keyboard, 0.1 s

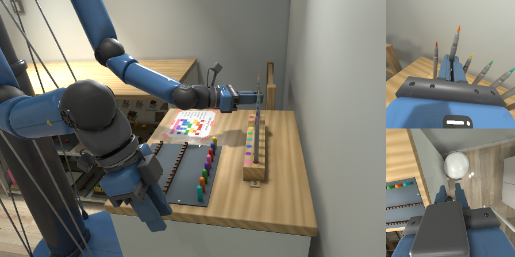R -89 360 351, 33 94 -7, -22 0 -97, 24. L 169 341 791, 99 12 9, 9 0 -100, 10. Base. Camera 1273, -4 48 88, 100 9 0

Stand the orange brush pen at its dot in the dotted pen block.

L> f3 x10
